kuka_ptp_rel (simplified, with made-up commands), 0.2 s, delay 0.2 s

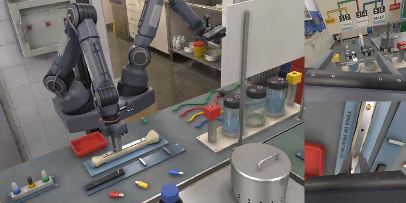R joints -48 49 -47 111 23 37 64, 422 -120 52, 0 0 -100, 94 33 0, 18. L joints 65 6 -20 113 90 85 25, 318 544 299, 100 -4 -8, -6 -96 -27, 110. Torso joints 539. Base. Camera 1340 -429 741, -78 41 -47, 51 86 -9

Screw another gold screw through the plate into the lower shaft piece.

R: PTP_REL {A1 4.12, A2 -2.25, A3 5.87, A4 0.05, A5 -8.06, A6 -0.65, A7 -16.99}
